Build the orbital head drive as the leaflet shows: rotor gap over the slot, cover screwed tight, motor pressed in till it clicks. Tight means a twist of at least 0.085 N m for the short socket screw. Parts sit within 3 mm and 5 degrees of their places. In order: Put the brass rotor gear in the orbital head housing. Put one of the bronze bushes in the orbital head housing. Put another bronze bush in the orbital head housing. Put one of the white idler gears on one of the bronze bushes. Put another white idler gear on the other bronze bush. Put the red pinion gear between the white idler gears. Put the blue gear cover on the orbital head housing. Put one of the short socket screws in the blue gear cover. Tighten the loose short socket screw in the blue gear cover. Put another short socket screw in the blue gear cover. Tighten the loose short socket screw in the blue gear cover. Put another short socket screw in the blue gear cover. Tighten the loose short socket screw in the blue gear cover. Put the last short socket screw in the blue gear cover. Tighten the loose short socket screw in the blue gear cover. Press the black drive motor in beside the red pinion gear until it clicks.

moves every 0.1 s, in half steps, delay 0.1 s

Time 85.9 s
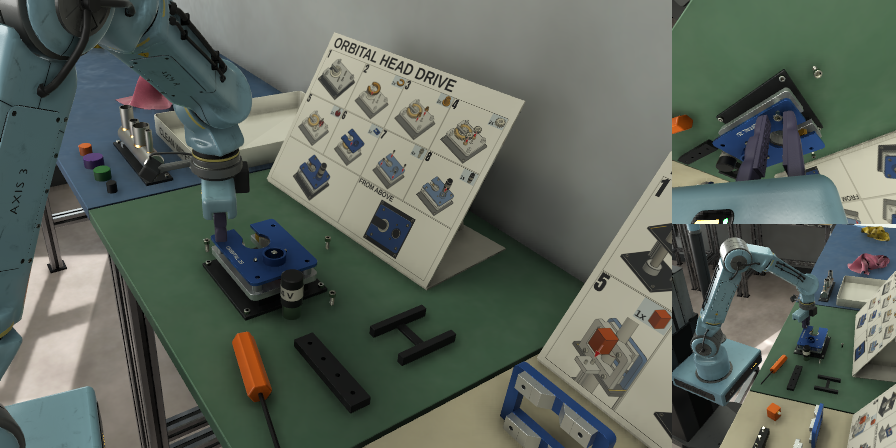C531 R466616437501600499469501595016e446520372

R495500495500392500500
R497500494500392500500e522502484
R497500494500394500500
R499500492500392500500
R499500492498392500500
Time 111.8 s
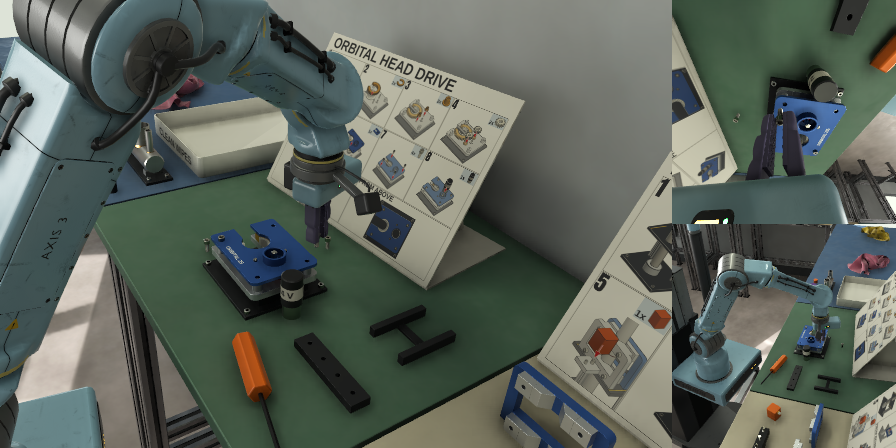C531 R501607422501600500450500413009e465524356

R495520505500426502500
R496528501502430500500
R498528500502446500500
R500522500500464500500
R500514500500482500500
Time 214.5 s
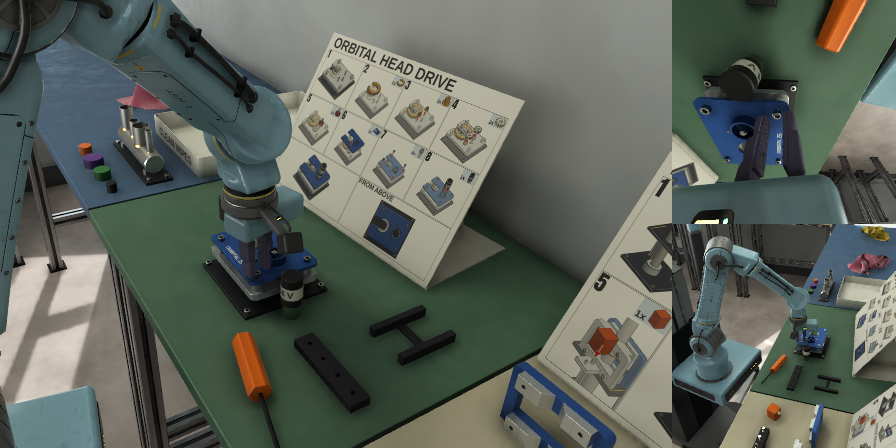C531 R481616412501600500443500418017e445516358

R506508499500410500500
R506512499500422500500
R502508502500454500500e507504505
R501504506500482500484
hold
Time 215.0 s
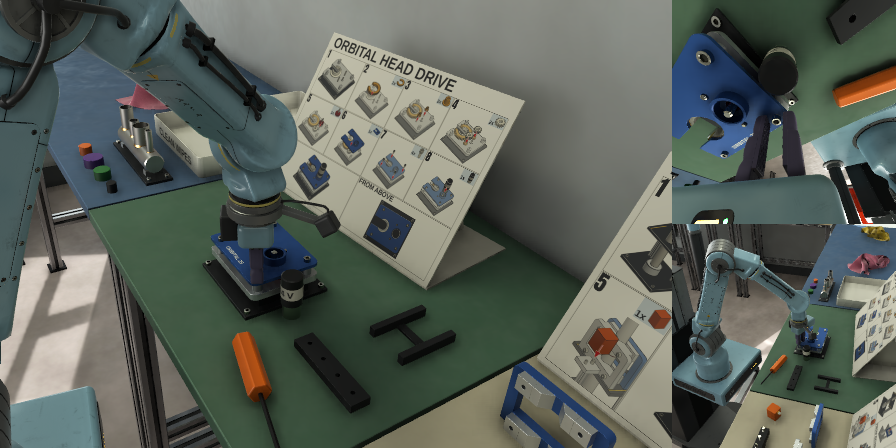C531 R482618412501600500514500401017e448517357

hold
hold
R500500500500504500500
R500500498500528500500
R498500498500558500500
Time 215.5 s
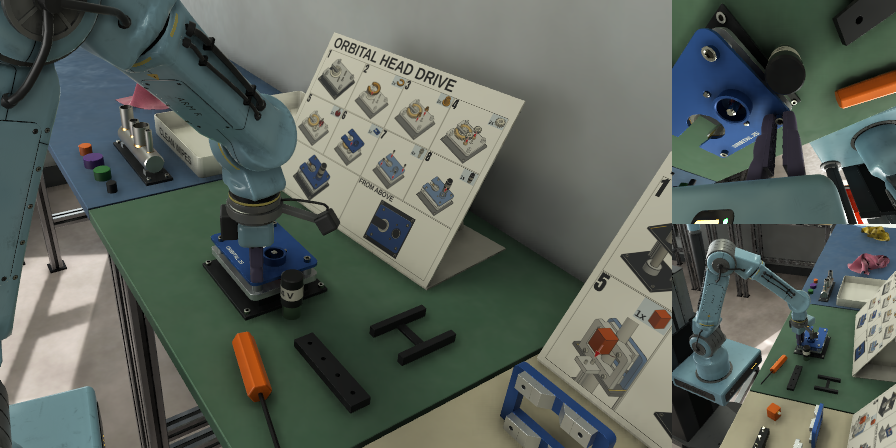C531 R482618412501600500514500401009e448517358

R498500498500582500500
R496500501500598500500
R496500501500602500500
R496500501500604500500
R498500500500602500500
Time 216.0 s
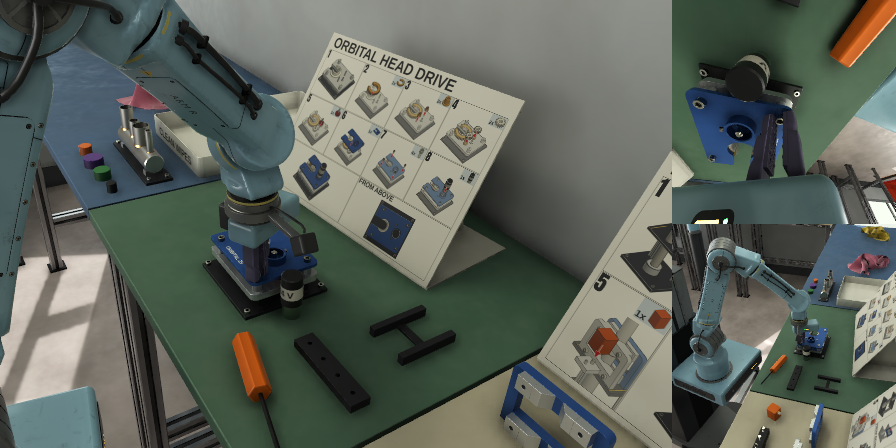C531 R481618413501600500443500418009e446517360

R498500502500602500500
R498500502500604500500
R498500502500604500500
R498500502500604500500
R500500502500602500500
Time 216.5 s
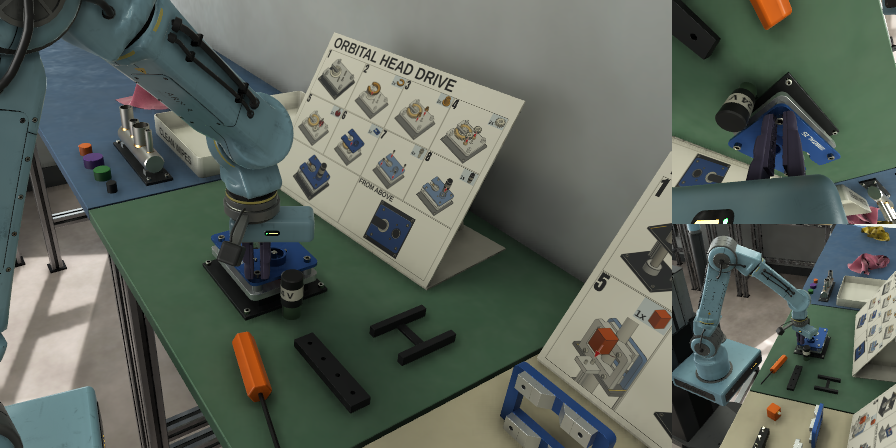C531 R481618414501600500400501501009e443516362

R500500502500602500500
R500500502500600500500
R500500502500602500500
R500500502500604500500
R502500500500606502500
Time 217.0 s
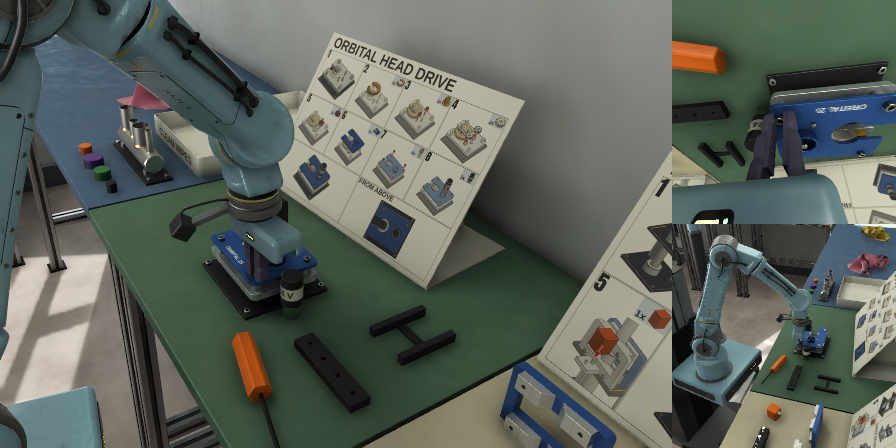C531 R482618414502600499444501583009e441517365

R502500500502606502500
R502500500502606500500
R502500500500608500500
R502500498500610502500
R502500498502606500500
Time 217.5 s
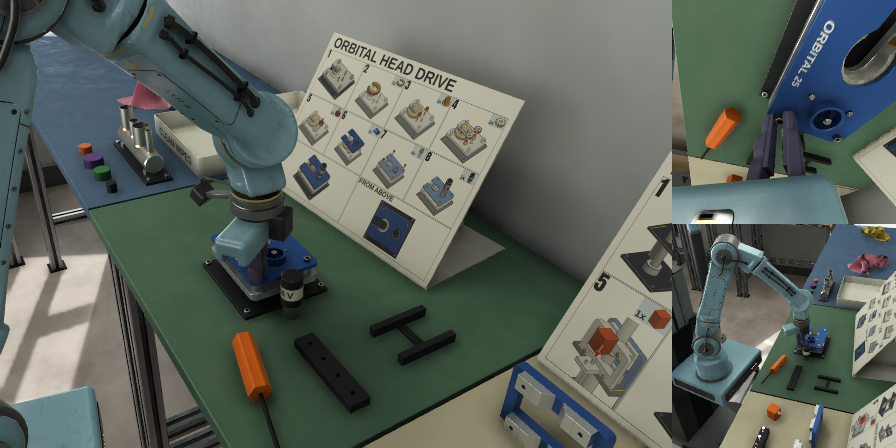C531 R483618414501600499540501591009e439517367

R502500498502608500500
R500500498502610500500
R500500498502608500500
R499500496502602500500
R500500498502590500500
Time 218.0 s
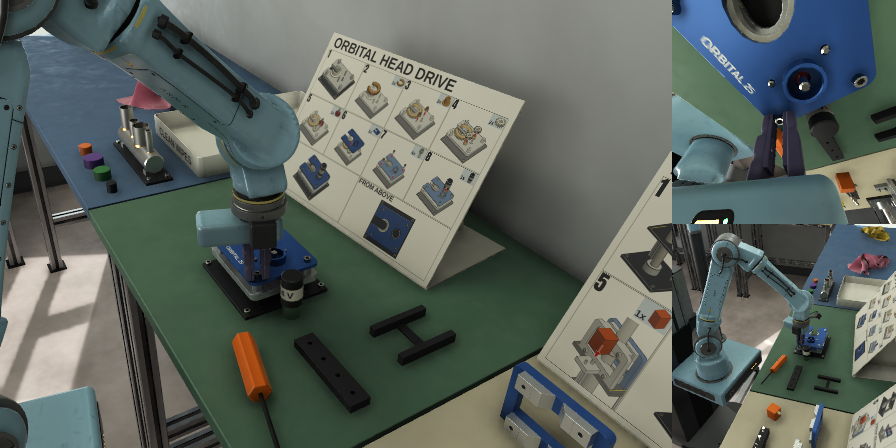C531 R483618413501600499599499514009e436517370

R500500498502570500500
R500500500502538500500
R500500500
hold
hold
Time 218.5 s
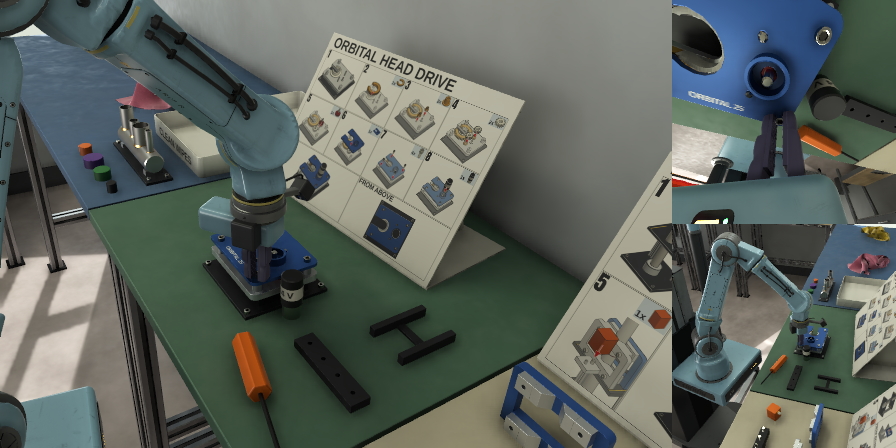C531 R483618413501600500593499463009e435517371

R500500500500500500510
R500500500500500500508
hold
hold
R500498502500490500500
R502494502500462500500
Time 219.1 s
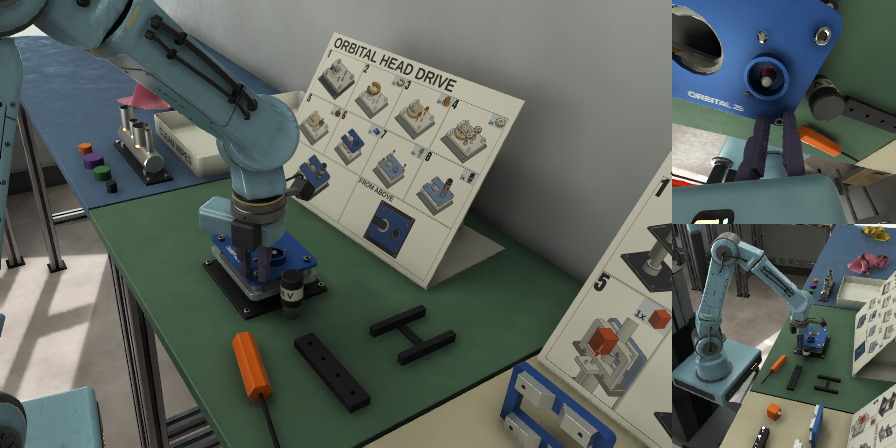C531 R483618413501600500593499463017e435517370

R505490503500434500500
R505490503498412500500
R501492506498398500500
R499496506498392500500
R497498507498394500500
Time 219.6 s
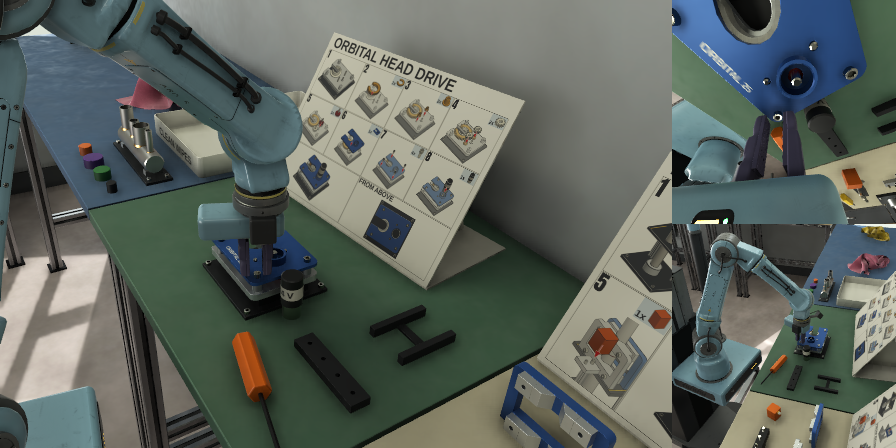C531 R484616414501600499596500527017e437517368

R495500507500392500500
R495500505500392500500
R494500501498392500500
R494500501498392500500
R494500501498392500500
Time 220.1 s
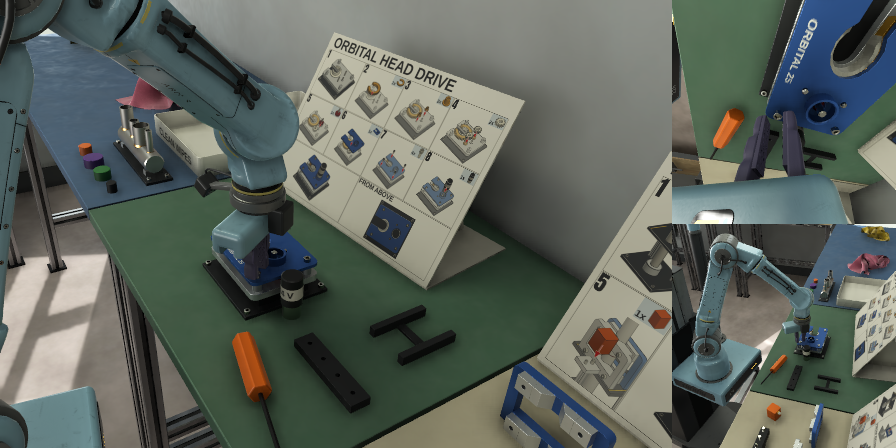C531 R483616415501600499528500596017e439517366

R494500499498390500500
R494500499498392500500
R493500497500396500500
R493500497500398500500
R495500495500398500500
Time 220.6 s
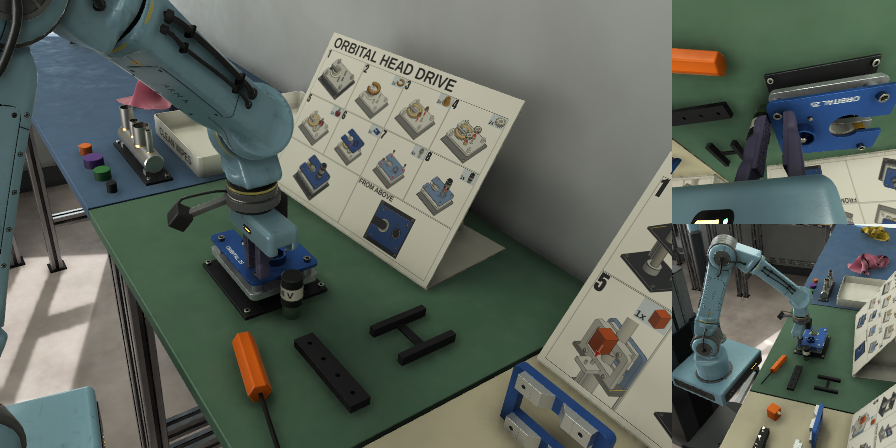C531 R481616415501600499434501575017e441516363

R497500494498398500500
R499500492498400500500
R499500492500398500500e499498492
R501498494500396500500
R501498496500398500500
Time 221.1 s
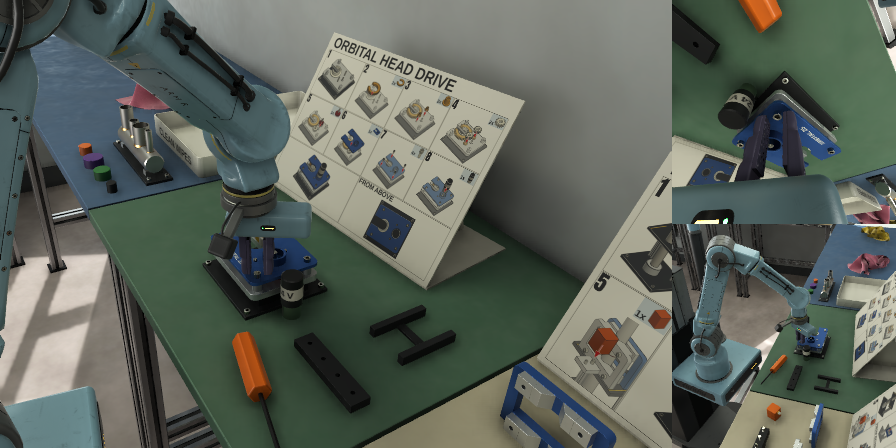C531 R480616413501600499401501489017e442516361

R505500493500396500500
R505500493498396500500
R505502495498398500500
R506504497500398500500
R506506497500406500500
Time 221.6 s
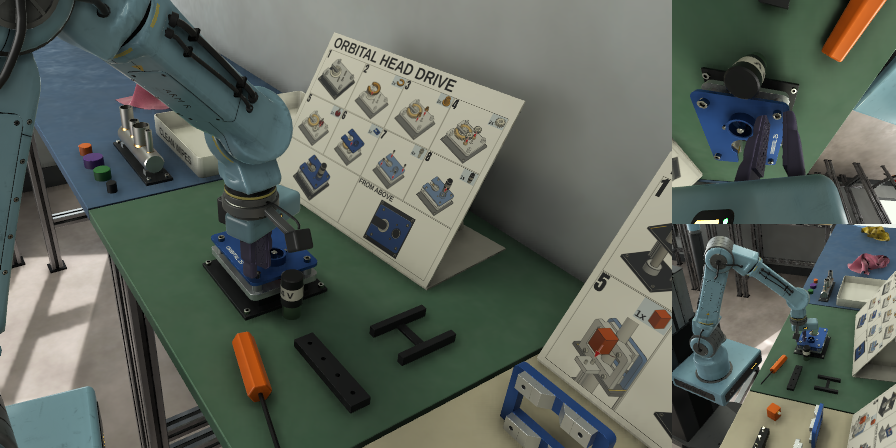C531 R481616412501600499453500411017e444516359

R506510499500416500500
R504510501500440502500
R501506504500472502500
R499502506500494500484
hold
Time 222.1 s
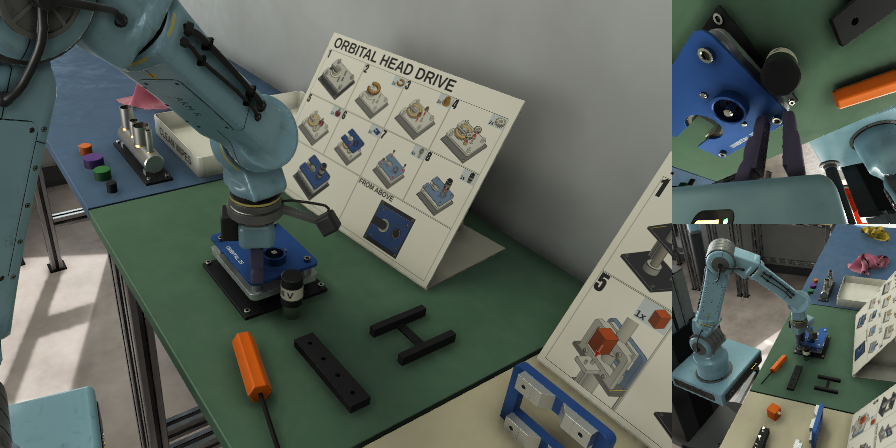C531 R482618412500600500516500401017e447517358

hold
hold
hold
hold
R500498498500518500500
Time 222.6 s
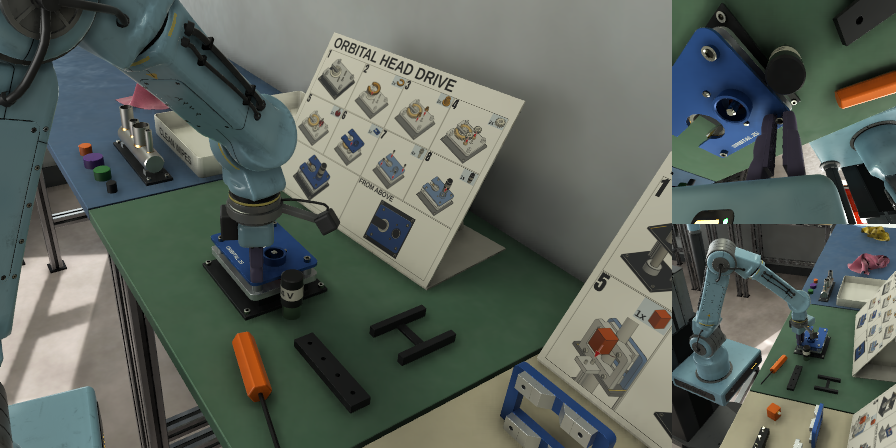C531 R482618412501600500515500401009e447517358

R500498498500546500500
R498498498500572500500
R498500500500592500500
R496500501500602500500
R496500501500604500500
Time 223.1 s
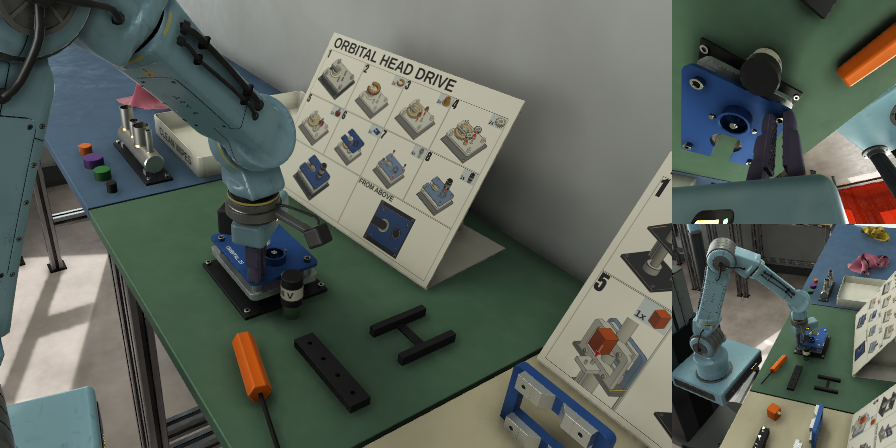C531 R482618413501600500468500405009e446517359

R496500501500604500500
R498500500500604500500
R498500502500604500500
R498500502500602500500
R498500502500600500500
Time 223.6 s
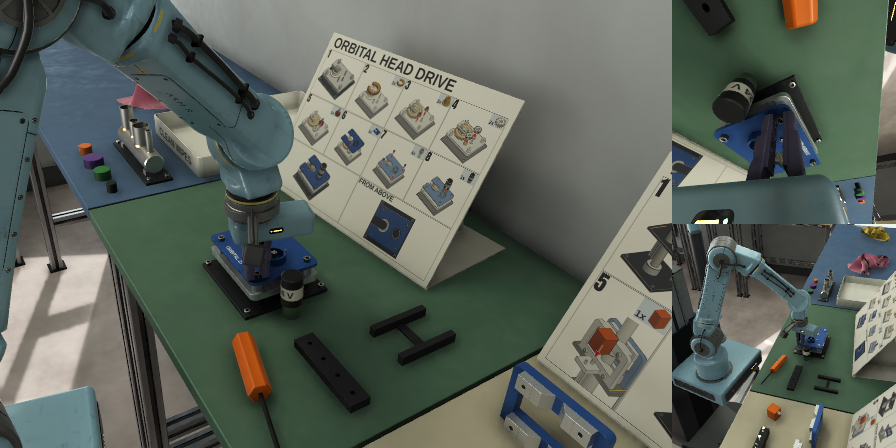C531 R481618413501600500403501474009e443516362

R498500502500604500500
R500500502500604500500
R500500502500606500500
R500500502500606500500
R500500502500606502500
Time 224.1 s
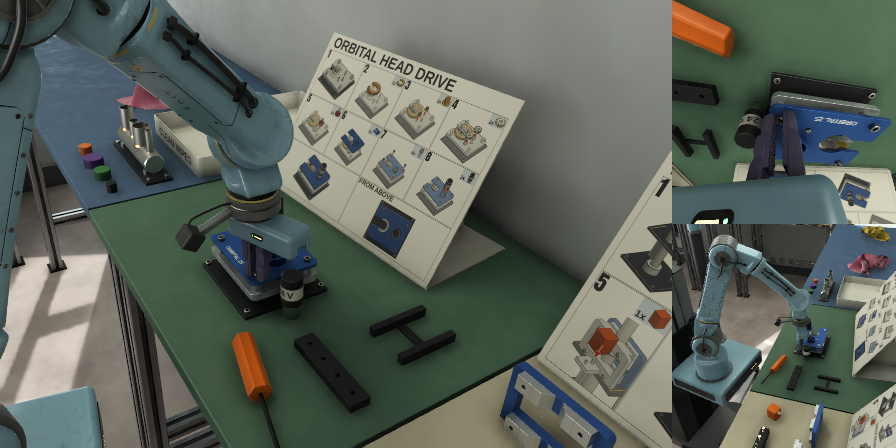C531 R482618414502600500423501564009e441517364

R502500500500608502500
R502500500500608502500
R502500500500608500500
R502500500500608500500
R500500498502608500500
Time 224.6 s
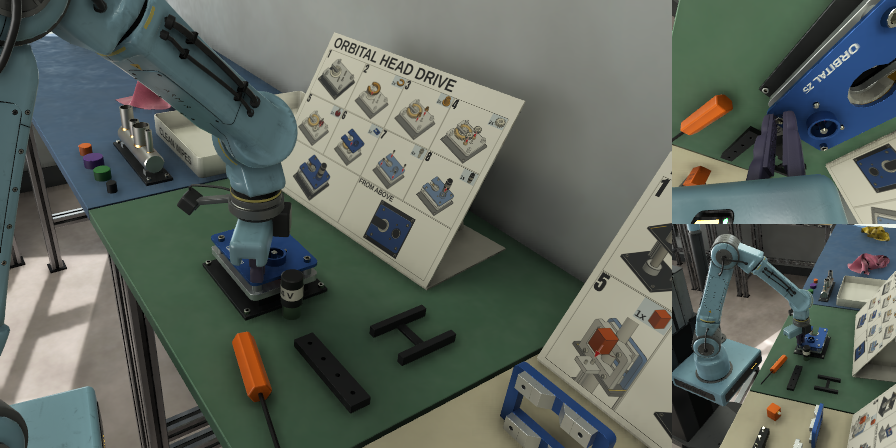C531 R483618414501600499513501599009e439517367

R500500498502608500500e483500511
R497500496502606502500
R495500495502610502500
R491500497502610502500
R488500498502608500500
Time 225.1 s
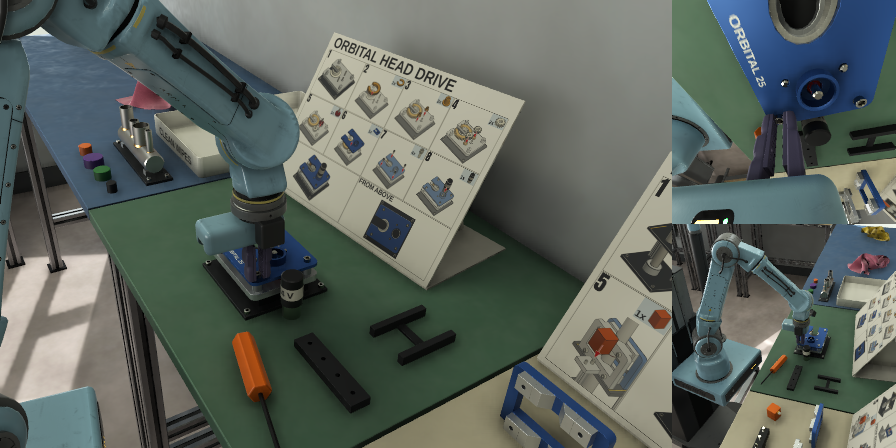C531 R483618414501600499591499542009e436517370

R488500500500606502500
R488500502502606502500
R488500504502594502500
R491500506502580502500
R494500503502548502500
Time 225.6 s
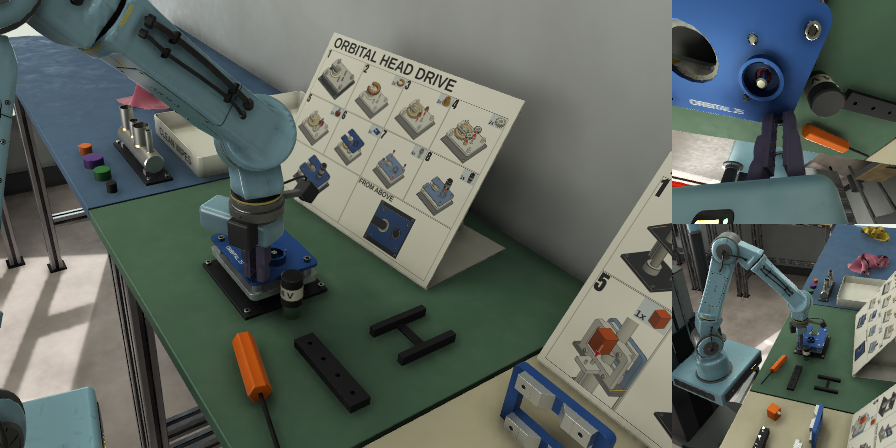C531 R483618413502600499585498447008e432518372

R498498500502518502500
R500498500
hold
hold
hold
R500498500500498500510
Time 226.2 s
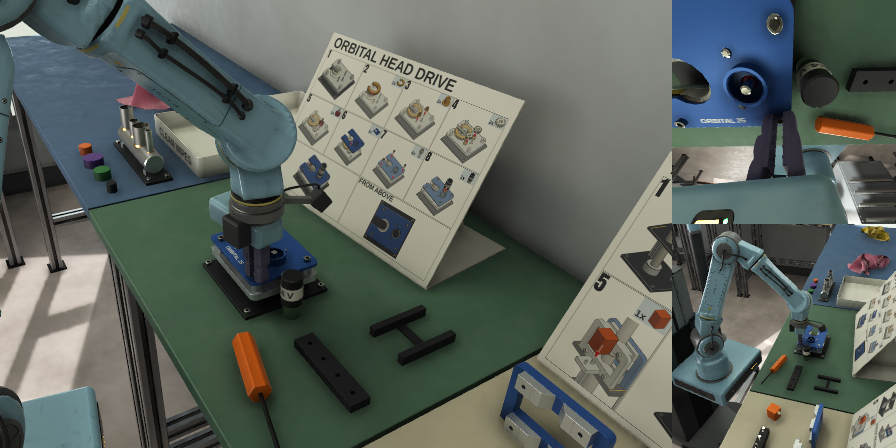C531 R483618413501600499571499430009e432518373

R500498500500500500508
hold
hold
R500500500500498500500
R502496500500476500500
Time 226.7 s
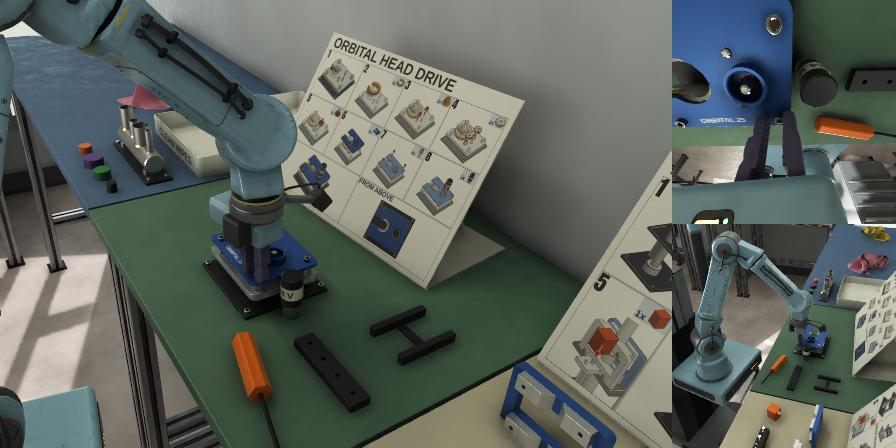C531 R483618412501600499571499430017e432518373

R504492499500448502500
R504490501500422502500
R505492505498404500500
R503496508498394500500
R501500506498394500500
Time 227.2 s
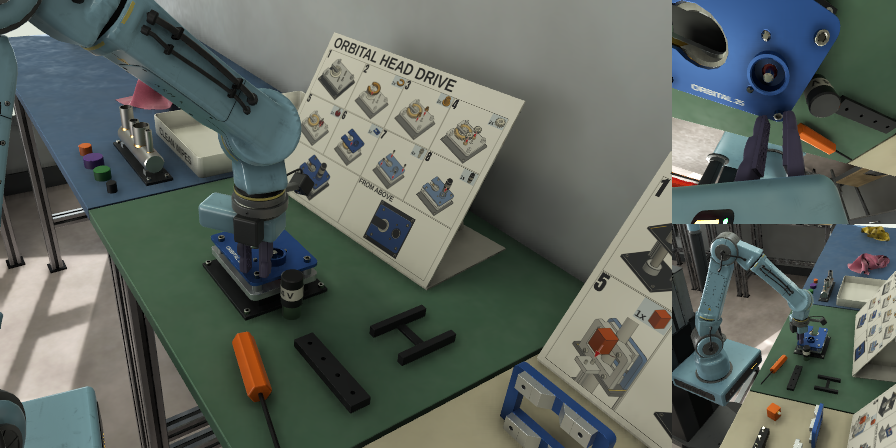C531 R484616413500600499597499477017e434517370

R499500506500394500500
R497500507500394500500
R497502507498396500500
R495504505498394500500
R494508503498408500500
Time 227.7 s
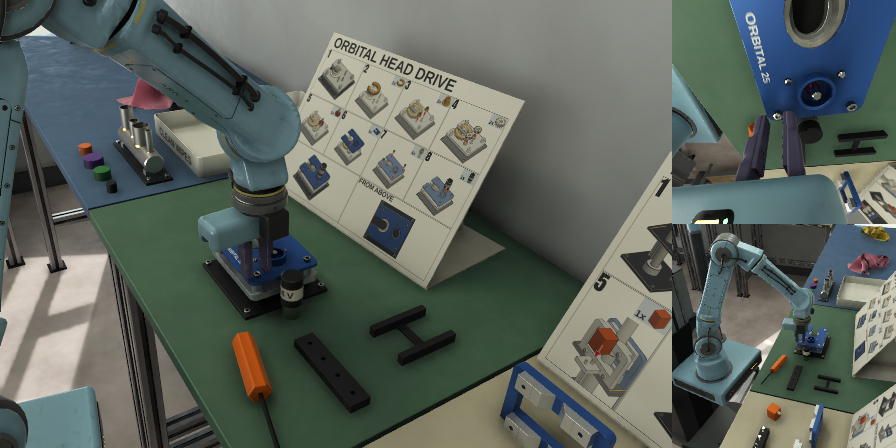C531 R483616415501600499572500569017e437517368

R496510501498424500500
R498508500500452500500
R497504496500482500484
hold
hold
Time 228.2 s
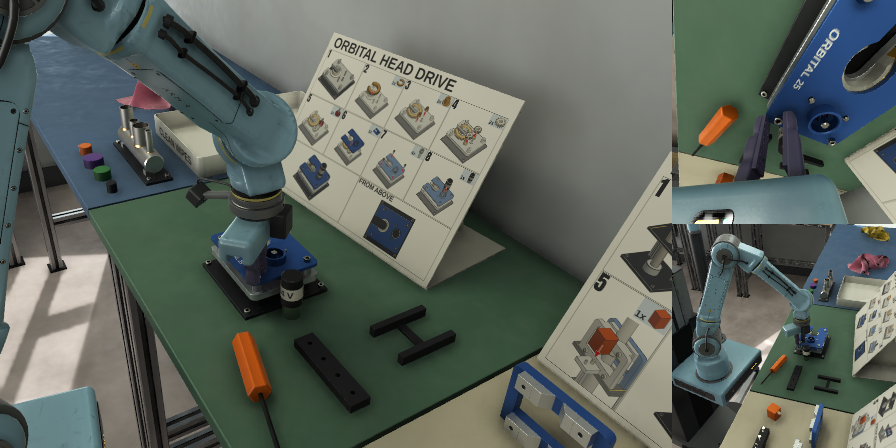C531 R482618415501600499523501597015e439517368

hold
R500500500500502500500
R499500496500522500500
R498500490502548500500
R496500488502572500500
